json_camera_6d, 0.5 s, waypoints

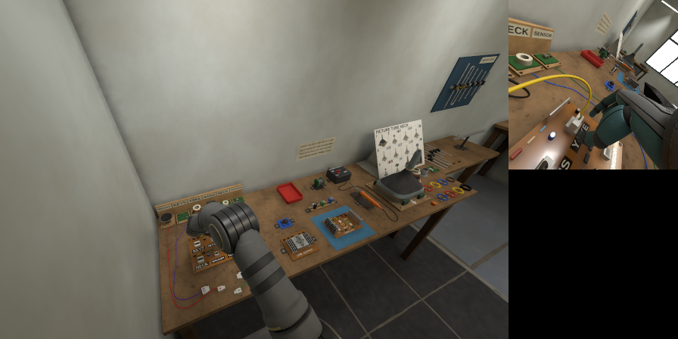R -112 273 869, -3 66 75, 91 -30 30, 19, tips 13 18 104, 13 62 105, 5 37 56. Base. Camera 1543, 0 -81 -59
{"arm": {"position": [-0.112, 0.273, 0.869], "rotation": [-0.424, -0.692, 0.584, 0.905, -0.302, 0.300], "gripper": 0.019, "thumb": [0.013, 0.018, 0.104], "index": [0.013, 0.062, 0.105], "middle": [0.005, 0.037, 0.056]}, "base": [0.000, 0.000, 0.000]}

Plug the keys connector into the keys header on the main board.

{"arm": {"position": [-0.103, 0.288, 0.788], "rotation": [-0.794, -0.357, 0.491, 0.598, -0.605, 0.526], "gripper": 0.018, "thumb": [0.013, 0.017, 0.104], "index": [0.013, 0.061, 0.105], "middle": [0.005, 0.037, 0.062]}, "base": [0.000, 0.000, 0.000]}
